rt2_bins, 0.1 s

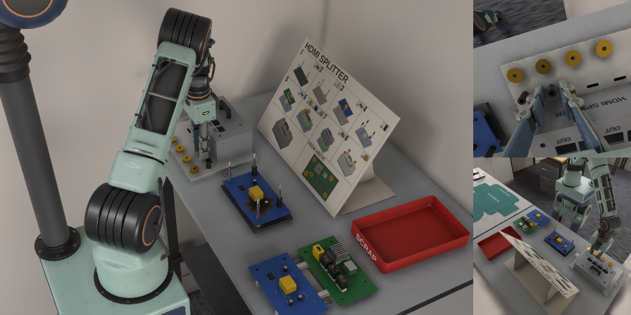R 369 464 889, 1 1 -100, 1 100 1, 27. Base. Camera -137 -770 1970, 34 69 -64, 89 -45 0

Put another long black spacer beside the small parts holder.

0 128 127 142 128 128 128 205 128 128 128
